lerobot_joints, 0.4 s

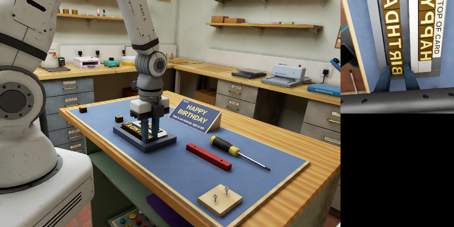R joints 29 20 138 0 22 -89, 363 -165 45, 1 0 -100, 87 -50 1, 25. Torso joints 542. Base. Camera -251 -420 360, 90 28 -33, 32 -95 5
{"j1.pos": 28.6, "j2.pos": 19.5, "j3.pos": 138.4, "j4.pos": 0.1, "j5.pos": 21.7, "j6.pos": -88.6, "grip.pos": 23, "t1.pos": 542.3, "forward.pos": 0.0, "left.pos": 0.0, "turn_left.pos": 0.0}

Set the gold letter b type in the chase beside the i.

{"j1.pos": 28.5, "j2.pos": 19.8, "j3.pos": 138.4, "j4.pos": 0.1, "j5.pos": 21.4, "j6.pos": -88.6, "grip.pos": 36, "t1.pos": 542.2, "forward.pos": 0.0, "left.pos": 0.0, "turn_left.pos": 0.0}
